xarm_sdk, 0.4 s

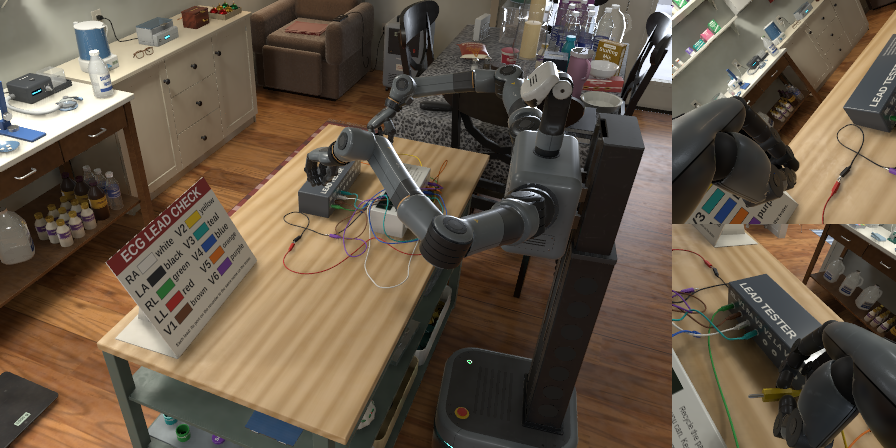R 559 -355 154, -21 23 -95, 91 40 -11, 0, tips 14 34 107, 24 53 109, 6 45 63, -14 42 56. L 614 141 294, 17 -10 -98, -83 52 -20, 0, tips 16 -41 122, 24 -52 125, 6 -51 125, -13 -51 121. Base. Camera 177 1485 1129, 24 -79 -57, -96 -28 0
right.set_servo_cartesian([558.9, -355.3, 154.3, -173.5, -17.2, 111.7])
right.set_gripper_position(0)
right.move_thumb(14.2, 34.3, 107.3)
right.move_index(24.5, 53.0, 109.2)
right.move_middle(5.6, 44.7, 63.2)
right.move_ring(-13.5, 42.4, 56.3)
left.set_servo_cartesian([613.9, 140.5, 294.3, -168.7, 0.1, -122.0])
left.set_gripper_position(0)
left.move_thumb(15.7, -41.3, 122.2)
left.move_index(23.9, -52.0, 125.2)
left.move_middle(5.6, -51.0, 124.7)
left.move_ring(-12.9, -51.2, 121.2)
base.move(0.0, 0.0, 0.0)

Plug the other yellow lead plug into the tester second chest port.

right.set_servo_cartesian([577.4, -314.3, 154.8, -170.4, -16.2, 137.8])
right.move_thumb(18.4, 44.1, 103.4)
right.move_index(23.5, 44.1, 103.3)
right.move_middle(5.6, 44.7, 63.1)
right.move_ring(-13.5, 43.4, 56.4)
left.set_servo_cartesian([614.1, 140.2, 294.3, -168.6, 0.1, -122.0])
left.move_thumb(16.4, -42.6, 121.5)
left.move_index(23.9, -50.5, 124.8)
left.move_middle(5.6, -49.5, 123.9)
left.move_ring(-12.6, -51.0, 121.2)
base.move(0.2, 0.0, 0.0)
